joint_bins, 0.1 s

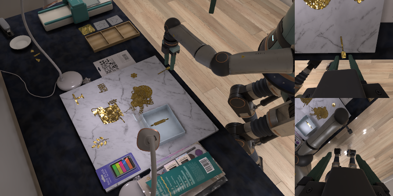R joints 130 -2 -100 64 -50 99 -115, 408 44 1121, 0 0 -100, 0 -100 0, 80. L joints 73 8 -77 54 70 -88 94, 550 67 779, 0 0 -100, 76 -64 1, 31. Torso joints 281. Camera 411 968 1708, 16 -58 -80, -97 -26 -1

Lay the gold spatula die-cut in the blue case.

128 128 128 128 128 128 128 255 127 128 128 127 127 129 129 98 128
